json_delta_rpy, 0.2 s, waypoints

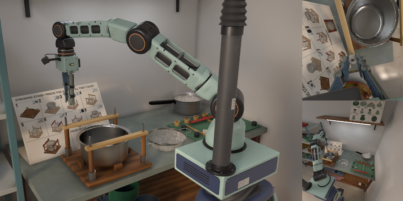R 580 337 1132, 0 0 -100, -100 -3 0, 21. Base. Camera -656 798 1551, 77 -55 -32, -58 -82 1

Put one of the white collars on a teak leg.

{"arm": {"position": {"x": 4.0, "y": 20.1, "z": -29.8}, "rotation": {"roll": 0.4, "pitch": -0.2, "yaw": 0.0}, "grip": 0.00}, "base": {"forward": 0.0, "left": -0.2, "turn_left": 0.0}}
